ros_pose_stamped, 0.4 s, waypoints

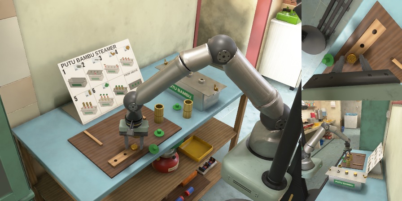R 426 395 37, 0 0 -100, 72 69 0, 48. Camera -256 1012 896, 57 -59 -57, -71 -70 2
pose: {position: {x: 0.4257, y: 0.3949, z: 0.0367}, orientation: {x: 0.394, y: 0.919, z: 0.001, w: 0.001}}
gripper: {position: 0.0476}

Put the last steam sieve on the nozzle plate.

pose: {position: {x: 0.4260, y: 0.3954, z: 0.0359}, orientation: {x: 0.394, y: 0.919, z: 0.002, w: 0.001}}
gripper: {position: 0.0076}
